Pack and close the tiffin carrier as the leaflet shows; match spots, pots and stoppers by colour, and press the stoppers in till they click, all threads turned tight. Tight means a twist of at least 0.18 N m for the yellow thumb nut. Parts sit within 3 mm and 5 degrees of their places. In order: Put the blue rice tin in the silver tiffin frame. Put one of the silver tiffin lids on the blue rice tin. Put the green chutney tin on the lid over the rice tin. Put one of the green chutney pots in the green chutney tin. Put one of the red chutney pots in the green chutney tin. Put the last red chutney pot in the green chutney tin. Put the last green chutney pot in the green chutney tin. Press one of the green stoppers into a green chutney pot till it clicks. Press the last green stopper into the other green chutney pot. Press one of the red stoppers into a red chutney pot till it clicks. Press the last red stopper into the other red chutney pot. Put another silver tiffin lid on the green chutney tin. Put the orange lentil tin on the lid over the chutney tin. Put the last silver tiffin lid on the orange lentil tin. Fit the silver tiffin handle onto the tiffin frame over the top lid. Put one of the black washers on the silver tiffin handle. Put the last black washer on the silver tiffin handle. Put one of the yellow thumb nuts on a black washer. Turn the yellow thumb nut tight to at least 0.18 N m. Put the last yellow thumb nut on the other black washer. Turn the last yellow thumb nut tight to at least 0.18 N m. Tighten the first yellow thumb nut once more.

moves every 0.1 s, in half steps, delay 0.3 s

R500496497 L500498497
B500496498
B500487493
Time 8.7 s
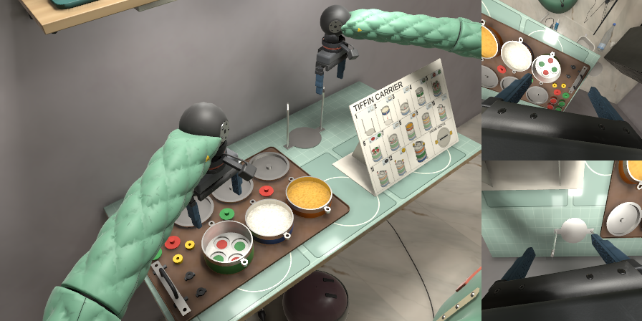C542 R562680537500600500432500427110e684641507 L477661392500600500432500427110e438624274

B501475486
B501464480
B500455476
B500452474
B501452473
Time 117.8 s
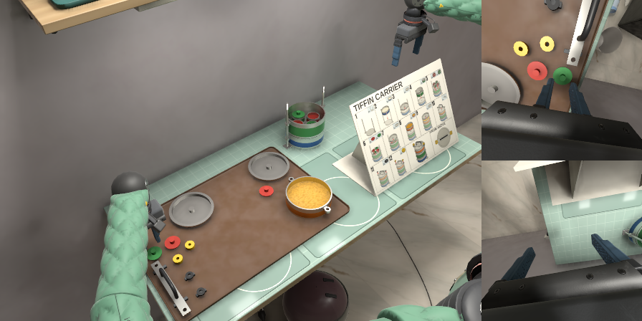C542 R633679571500600500422500438110e746645517 L423722417500600500418500443031e456653295

L498534496
L499534494500498500500
L501524496
L501514498500500500500
L503506500
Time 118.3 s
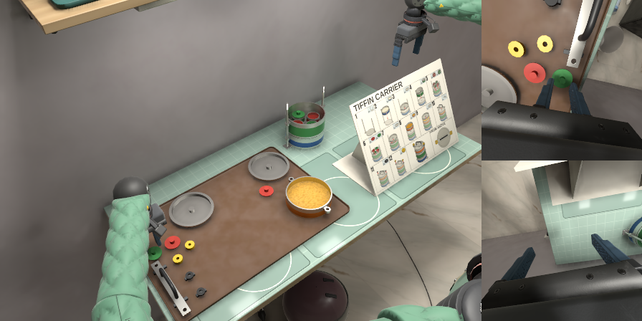C542 R633679571500600500422500438110e746645517 L422727417500600500418500443031e456653295

L501502498
L501500498500500500469
L501500498
L501500498
hold
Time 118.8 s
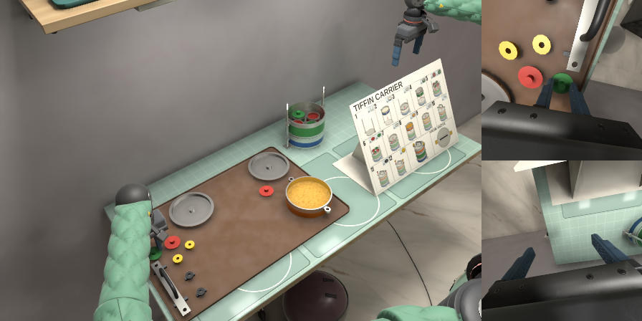C542 R633679571500600500422500438110e746645517 L422732416500600500418500443031e456655296

hold
hold
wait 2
L508472506
L520448517
L546444538e494478543
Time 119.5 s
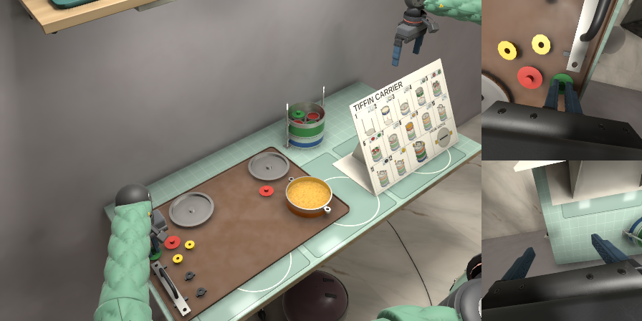C542 R633679571500600500422500438110e746645517 L422732416500600500418500443013e456655296

L568456559e492476559
L582466571
L582476571
L582480571
L582480571e496482581
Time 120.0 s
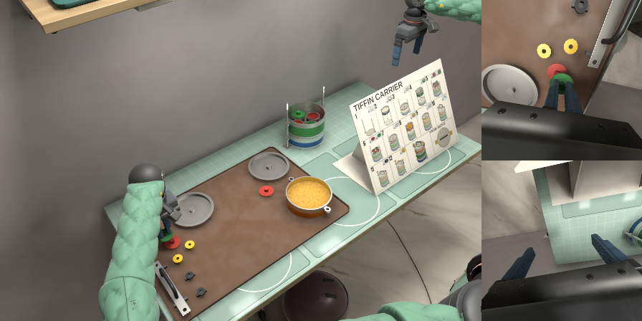C542 R633679571500600500422500438110e746645517 L433722427500600500418500443013e455651301

L582480571
L582478571
L582482571
L581480573e507486593
L578482569e510480591
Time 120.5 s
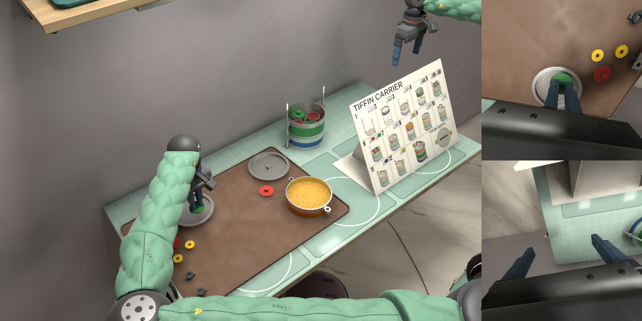C542 R633679571500600500422500438110e746645517 L453717445500600500418500443013e454646318

L582480571
L580482567
L580482567
L580480570e523490598
L579480572e527488599
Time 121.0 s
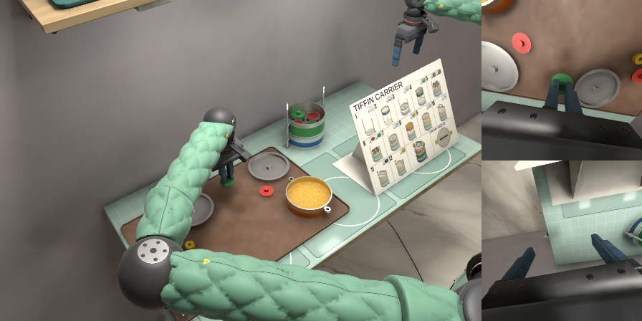C542 R633679571500600500422500438110e746645517 L478712467500600500418500443013e456641341

L582480571e532490599
L580480570e535498599
L580478570e539496597
L580480570e543496598
L578480569e547498598
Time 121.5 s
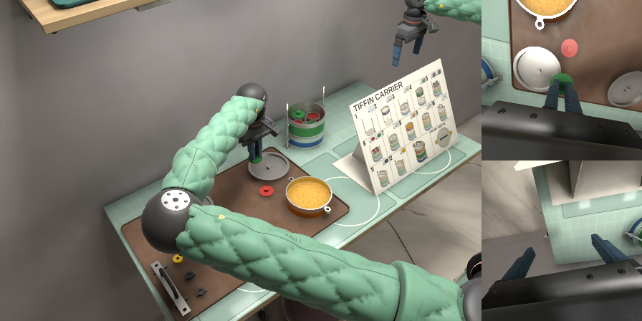C542 R633679571500600500422500438110e746645517 L500708487500600500418500443013e462637364

L580482570e551498596
L580482570
L580480570
L581480569
L580482567
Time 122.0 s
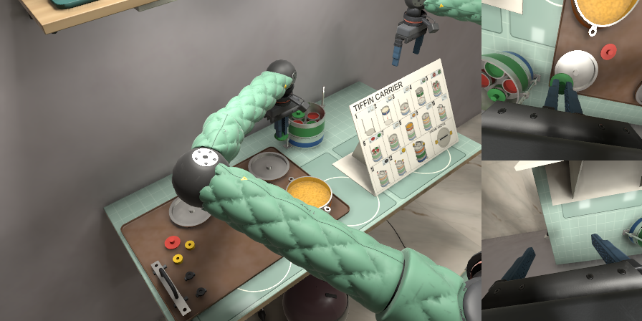C542 R633679571500600500422500438110e746645517 L522703508500600500418500443013e474634388

L577488568e572506589
L570500563e571510583
L548522542
L524542518
L505540504
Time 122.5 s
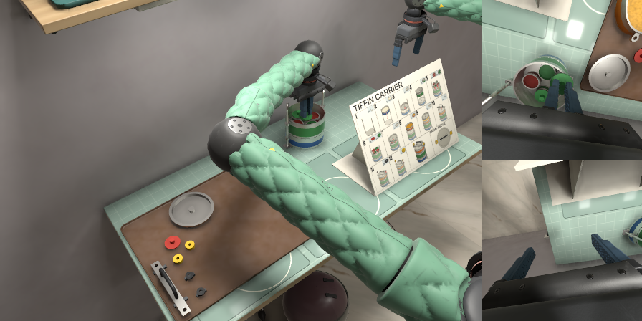C542 R633679571500600500422500438110e746644517 L541700526500600499418500443013e490633410

L498522499
L500508497
hold
hold
hold
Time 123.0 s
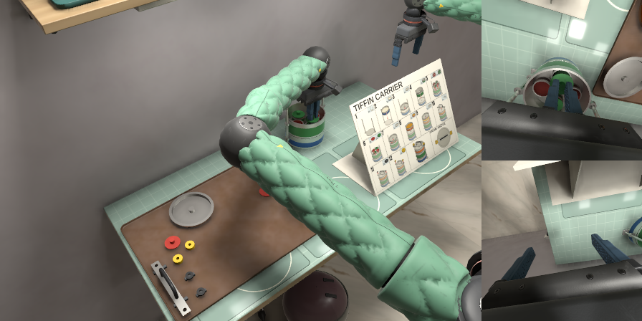C542 R633679571500600500422500438110e746644517 L548708532500600500418500443013e495637417

hold
hold
L499496494
L497496493
hold
hold
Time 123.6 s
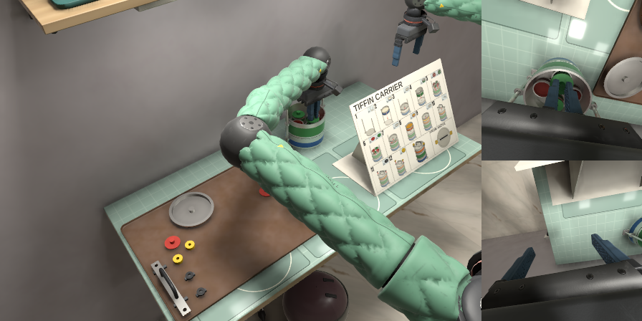C542 R633679571500600500422500438110e746644517 L548709532500600500418500443013e495638417

hold
L500510500
L502522501
L502522501
L501516498
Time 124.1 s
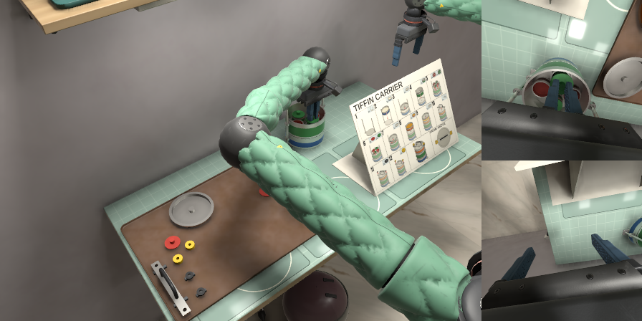C542 R633679571500600500422500438110e746644517 L548709532500600500418500443013e495638417

L501512496
L500512497
L500518497
L500522497
L500524497
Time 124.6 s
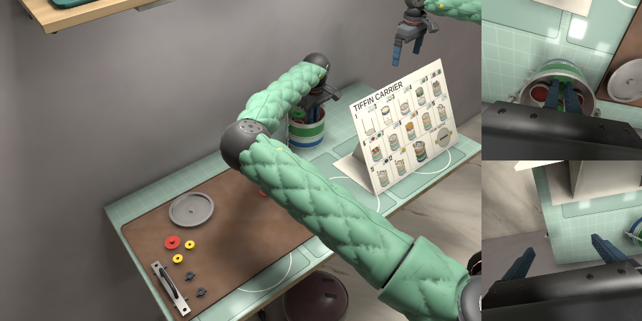C542 R633679571500600500422500438110e746644517 L548714532500600500418500443013e495640418

hold
hold
hold
L501506496
L501498496500500500510
L501496496
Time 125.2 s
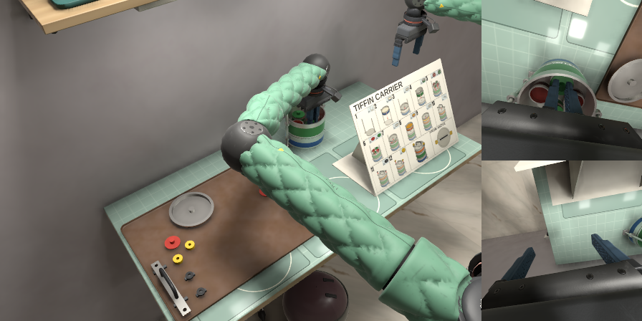C542 R633679571500600500422500438110e746644517 L548714532500600500418500443013e495641418

L501490496
L497466493
L489442487
L467444467500496500500e487476481
L444458445500494500500
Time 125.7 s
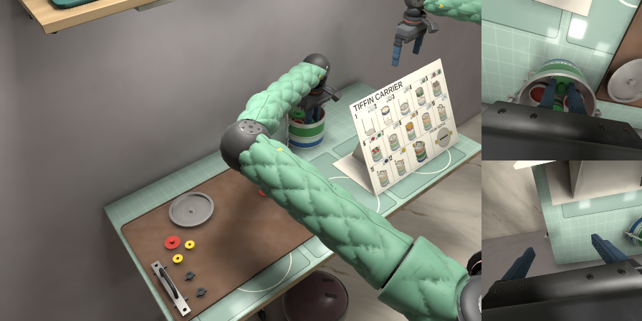C542 R633679571500600500422500438110e746644517 L548713532500600500418500443023e495641418

L430480432500494500500
L424496428500492500500
L423504425498492499500
L425504426498492499508e454508437
L423506425500492500500e456506434
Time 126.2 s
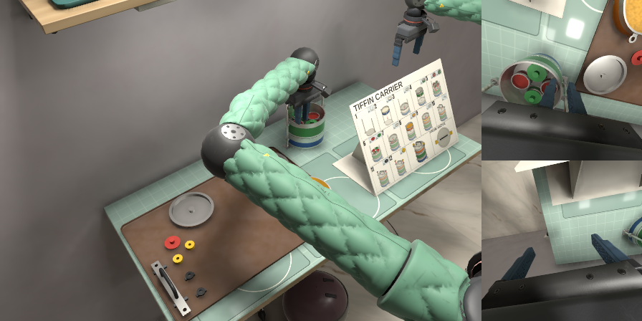C542 R633679571500600500422500438110e746644517 L535703520499600500421500439023e486634406

L427504427500492500500e459510434
L423506425500492500500e460514432
L424506428500492500500e465514435
L422508427500492500500e468514432
L425508426498492499500
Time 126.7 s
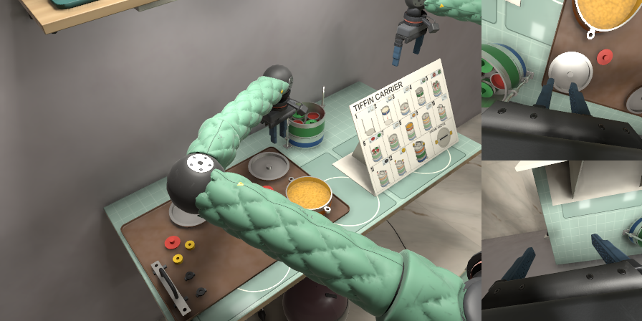C542 R634679571500600500422500438110e746645517 L517705502500600500425500434031e471634384

L425506426497492500500
L425504429499492502500
L422506427500492500500e479512430
L423506425500492500500
L422504427500492500500
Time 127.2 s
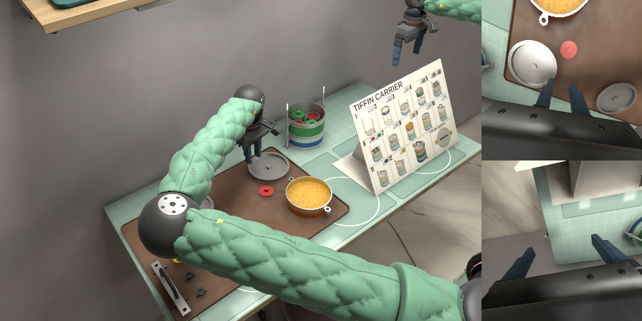C542 R633679571500600500422500438110e746645517 L494708481500600500431500428031e462637361

L424506428500492500500
L423508425500492500500e489516433
L423508425500492500500e493510438
L424506428500492500500
L425506429499492502500
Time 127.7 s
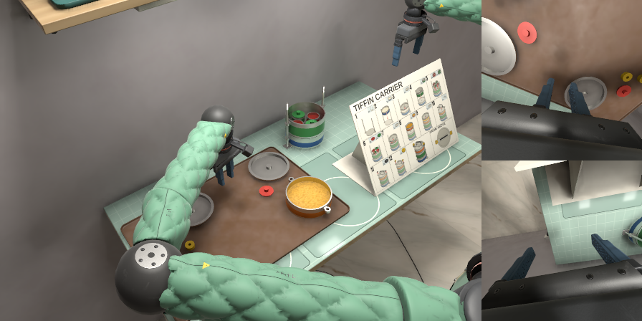C542 R633679571500600500422500438110e746645517 L473710461500600500437500423031e456640338

L423508425499492502500
L424506428500492500500e500516446
L424508428500492500500e502512450
L425510429500492500500e502514452
L440522439500494500500
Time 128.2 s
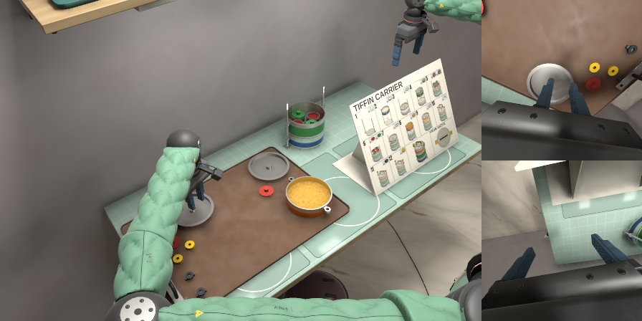C542 R633679571500600500422500438110e746645517 L452713441500600500443500418031e455644317

L452532453500494500500
L473534473
L491526489
L500514497
hold
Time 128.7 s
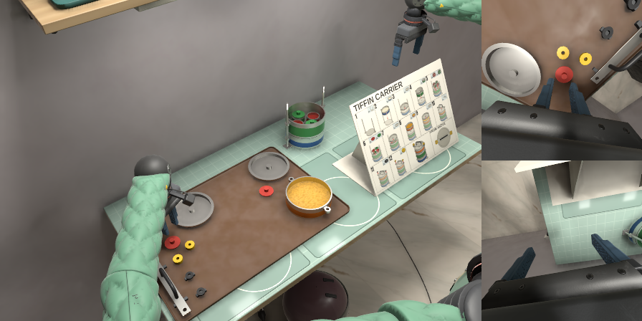C542 R633679571500600500422500438110e746645517 L435719426500600500448500414031e456648302

hold
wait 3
L503498500
hold
L503498500
hold
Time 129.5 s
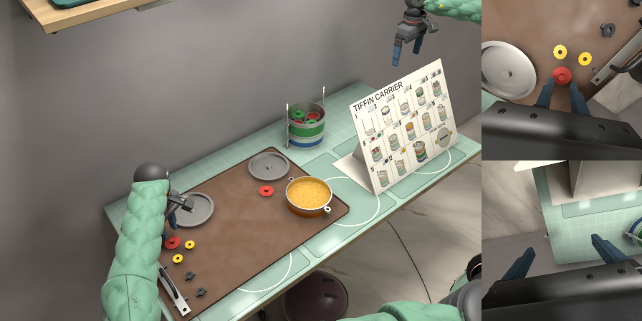C542 R633679571500600500422500438110e746645517 L434722425500600500448500415031e456650301

hold
hold
L500516497
L500532497
L501536496
L501530496
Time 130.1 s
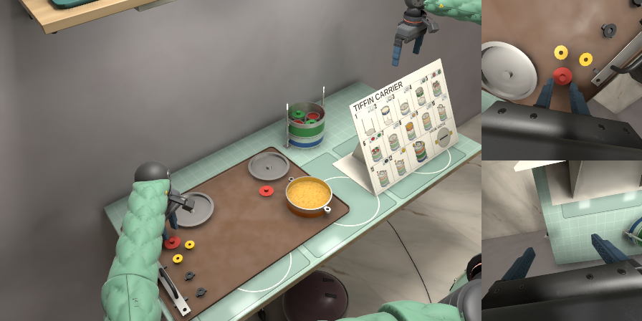C542 R633679571500600500422500438110e746645517 L435722426500600500448500415031e456650301

L501520496e497502518
L501510498
L501502498
L501502498499500502470
L501500498
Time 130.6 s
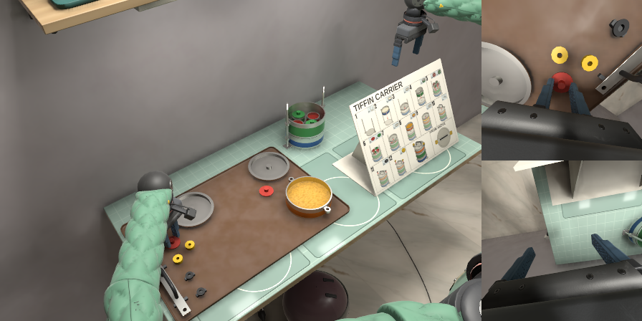C542 R633679571500600500422500438110e746645517 L434731425500600500448500415031e455652302

L501500498500500500500
L500500497
hold
hold
hold
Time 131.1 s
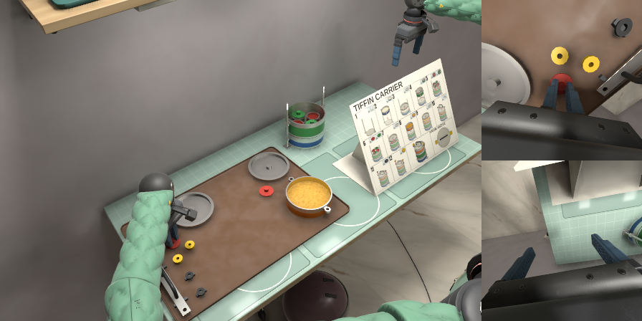C542 R633679571500600500422500438110e746645517 L435732425499600500448499414013e455652302

hold
L510472507
L522446518500498500500
L542438540500494500500
L562446562500492500500e495478565
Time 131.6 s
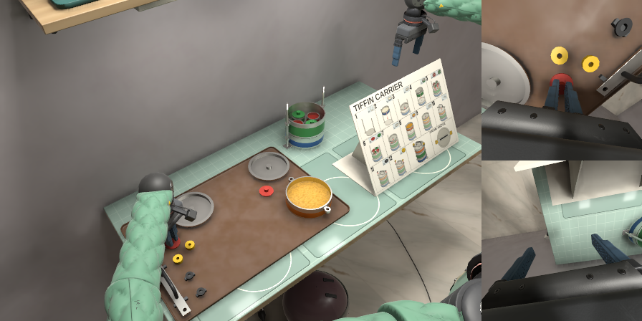C542 R633679571500600500422500438110e746645517 L435732425500600500448500414012e455652302

L572454571500490500500e496472581
L575458574500490500500e498474585
L573462573500492500500e500482586
L573462573501492498500e502480586
L575462571501490498500e506480588
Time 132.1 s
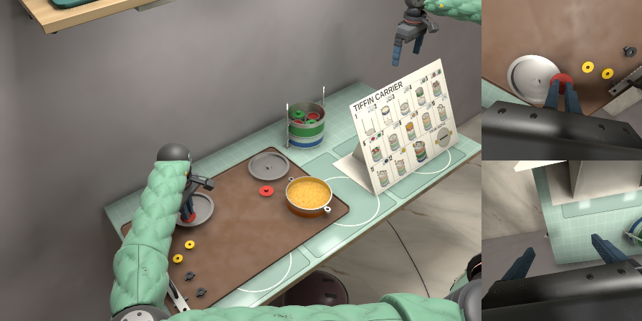C542 R633679571500600500422500438110e746645517 L449718440499600500454499411012e455646312

L576462572500490500500e509480590
L573464570500492500500e512482590
L575462574503490500500e515480595
L572462574503490500500e520480596
L573462573500490500500e524478596
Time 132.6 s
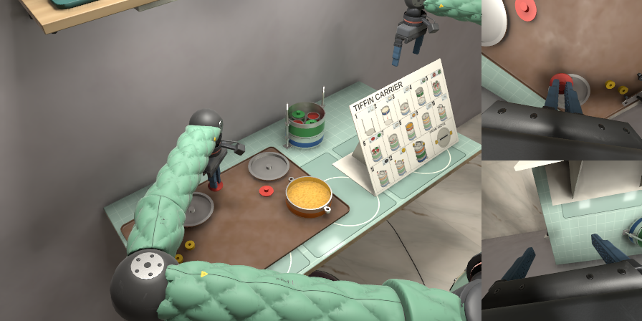C542 R633679571500600500422500438110e746645517 L469708461500600499462499408012e456639333

L573462570500490500500
L572462571502492501500
L573464570501492498500
L573462573501490498500e540480598
L573462573502490501500
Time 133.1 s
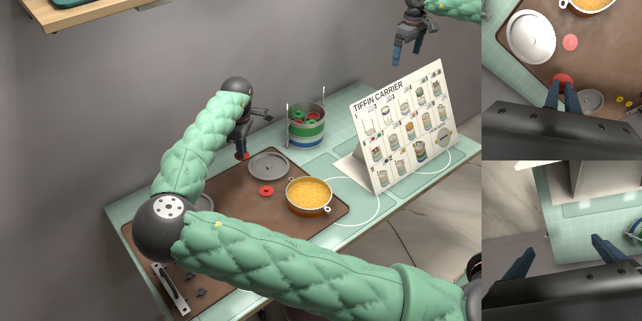C542 R633679571500600500422500438110e746645517 L489699482499600499471499404012e461632356

L575462571502490501500
L573464570500492500500
L572464571501492498500
L575466574503490500500e560490595
L575472574502490501500e567488595
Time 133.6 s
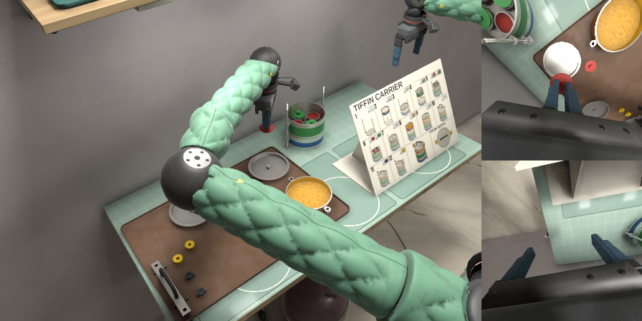C542 R634679571500600500422500438110e746645517 L510689502499600499480499402012e471626379

L577478575502490501500e570498595
L576488572500490500500e571508593
L577496575501490498500e577512595
L575502574503490500500e579518592
L571520569502492501500
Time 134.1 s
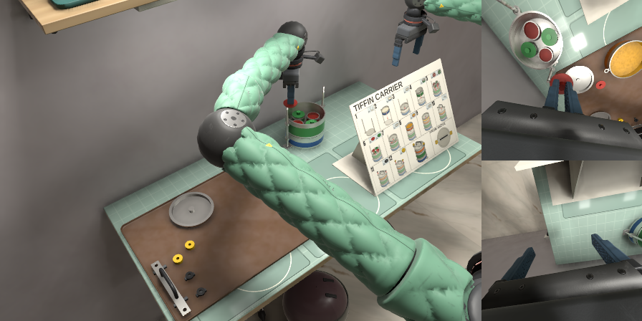C542 R634679571500600500422500438110e746645517 L530682524500600499489499401012e487621401

L566538562502492501500
L542568540
L520588520
L504584505
L500568497
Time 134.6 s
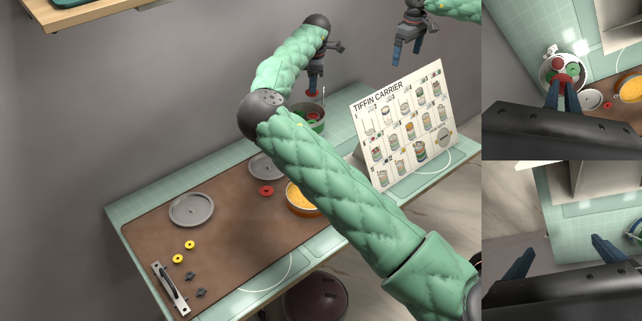C542 R633679571500600500422500438110e746645517 L548687542499600499497499400012e505625422

L501540496
L502522497500498500500
L502508497
hold
hold
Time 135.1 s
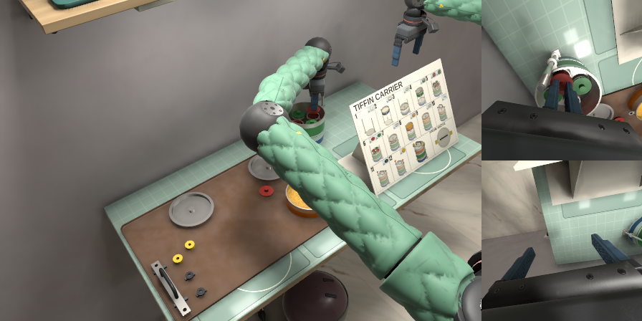C542 R633679571500600500422500438110e746644517 L551707545499600500497500400012e506635426

hold
hold
hold
L498496496
L496496495
hold
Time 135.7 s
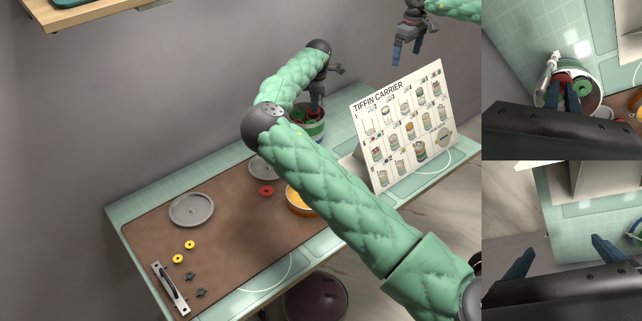C542 R633679571500600500422500438110e746644517 L551708545499600500498500400012e506636427

hold
hold
L503508500e517514517
L503520502
L503522500
L500516497
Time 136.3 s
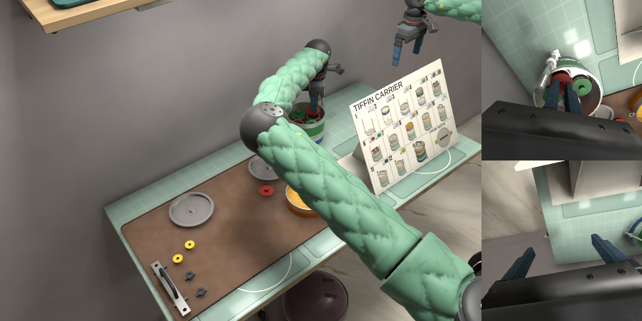C542 R633679571500600500422500438110e746644517 L551708545499600500498500400012e506636426

L498510496
L500510497
L500516497
L500522497
L500522497
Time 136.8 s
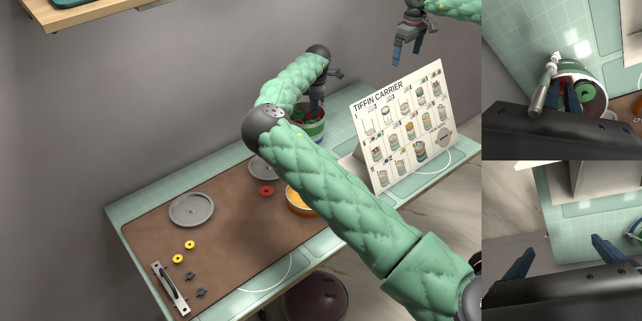C542 R633679571500600500422500438110e746644517 L551713545500600500498500400012e506638427

hold
hold
hold
L500506497
L500498497500500500510
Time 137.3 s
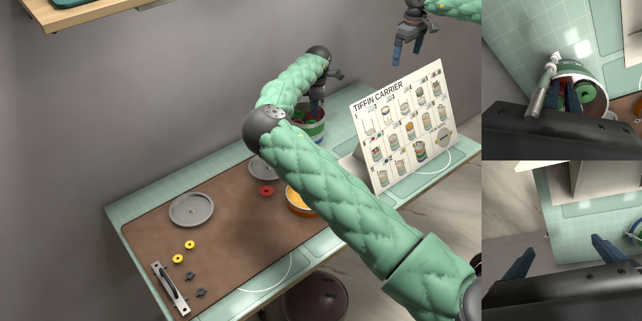C542 R633679571500600500422500438110e746644517 L551714545499600500498500400012e507639428

L500494497
L499488494
L495466489
L489446477
L472448453501502498500
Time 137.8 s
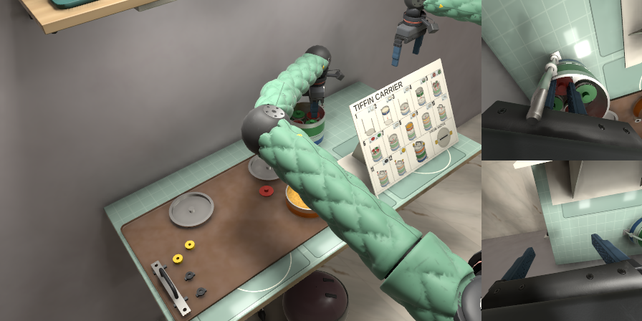C542 R633679571500600500422500438110e746644517 L551714545499600499498499400022e507639428

L457466427501504498500
L444482413500504500500e444488445
L441494411e443492439
L444502410498504499500e444500437
L446504411498504499508e445508436
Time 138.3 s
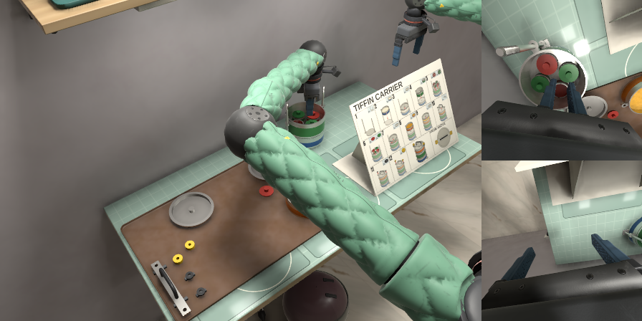C542 R633679571500600500422500438110e746644517 L544704534500600501496501400022e498632418

L446506411500504500500e446512434
L444512410500504500500e447514430
L443514407498504499500e451514430
L444518410e456516431
L444518413500504500500e458518428
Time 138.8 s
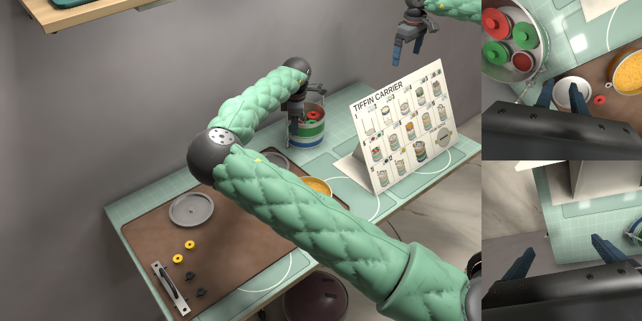C542 R633679571500600500422500438110e746644517 L529706510499600501492501400030e480629397

L447520413500504500500e461520428
L449520414498504499500e465520428
L449522417
L457532430500502500500
L467540447500502500500
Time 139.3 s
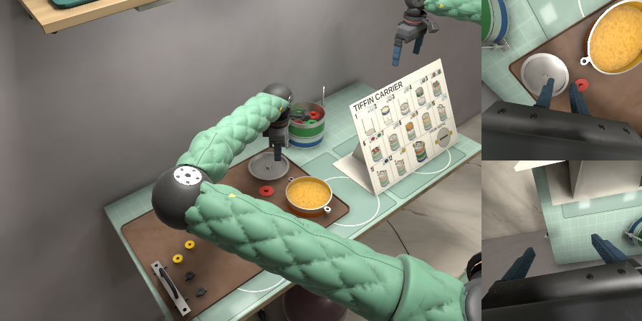C542 R633679571500600500422500438110e746645517 L514711486500600501489501401030e467631373

L481538469
L492528487
L498514496
hold
hold
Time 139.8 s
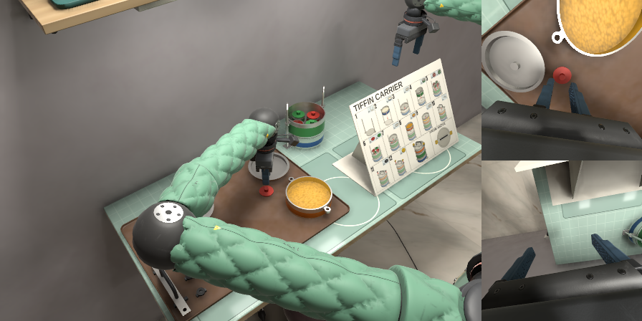C542 R633679571500600500422500438110e746645517 L505721472500600500487501401030e460637356

hold
L500514497
L500532497e504514522
L500538497e502520521
L500530497500500500500e502520518
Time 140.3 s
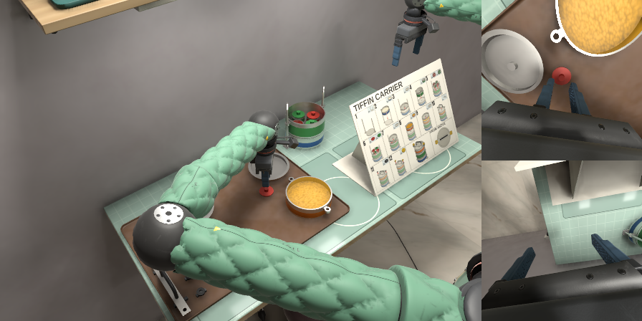C542 R633679571500600500422500438110e746645517 L505722472500600500487500401030e460638356

L500522497
L500510497
L500504497
L500502497500500500470
L500502497
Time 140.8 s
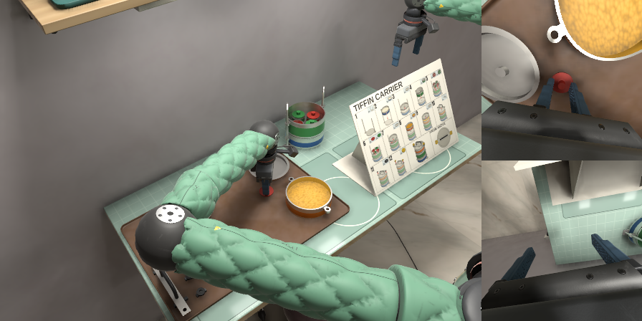C542 R633679571500600500422500438110e746645517 L505731472500600500487500401030e460641358

hold
hold
hold
hold
hold
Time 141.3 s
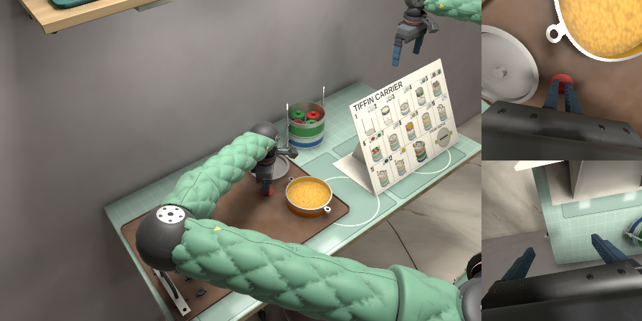C542 R633679571500600500422500438110e746645517 L505732472500600500487500401013e460642358

hold
L502472504
L508444513
L518426533
L529422553
L533426563e532468572
L534430566
L534430569
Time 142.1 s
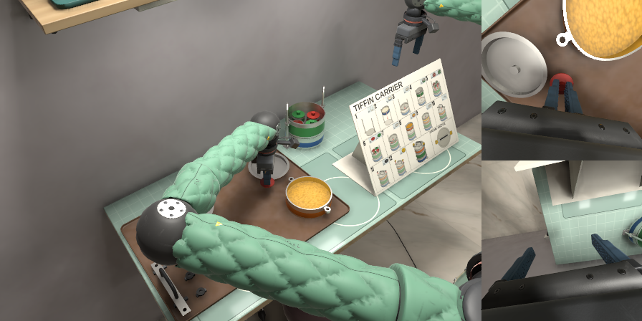C542 R633679571500600500422500438110e746645517 L507722476500600500487500401012e461638361

L535432567
L537428569
L536428570e548474577
L534432569
L536430570
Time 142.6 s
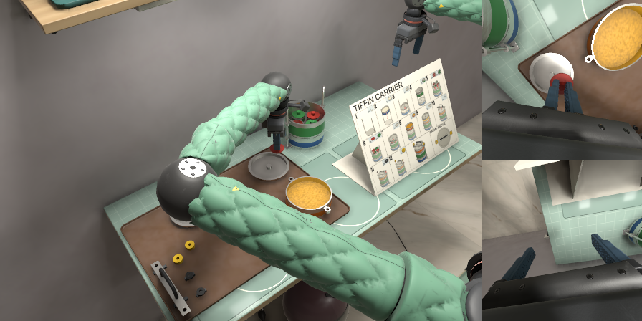C542 R633679571500600500422500438110e746645517 L516704495500600500487500401012e470629378

L536436570
L538442574
L541458579
L540482578e568510586
L533528563e555528574
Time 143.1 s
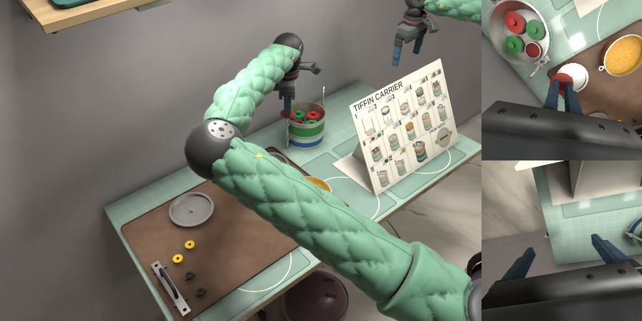C542 R633679571500600500422500438110e746645517 L526685515500600499487499401012e483621396

L521568542
L507592517
L500594503
L498576496
L501556496
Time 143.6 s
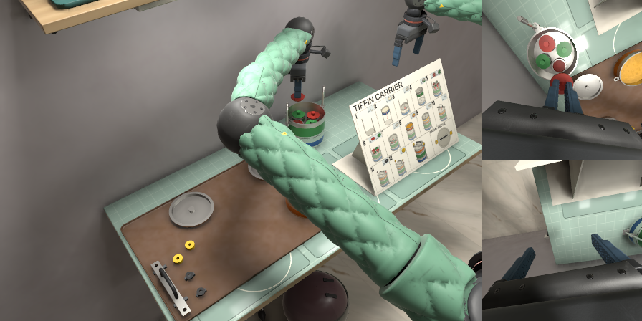C542 R634679571500600500422500438110e746644517 L535687534500600499487499401012e496624413

L502536497
L502520497
L500508497
hold
hold
